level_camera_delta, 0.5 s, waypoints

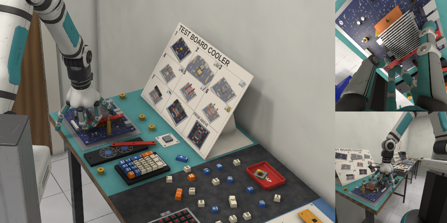R -217 1040 1472, 7 100 4, 50 0 -87, 11, tips 0 -14 146, 100 -33 140, 7 12 145, -7 12 146, -89 -29 145. Base. Camera 1085, 2 56 83, 100 -4 0

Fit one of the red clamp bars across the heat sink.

R500510500500500500489t500521485i507498494m496484491r503485491l500500500 B500500500
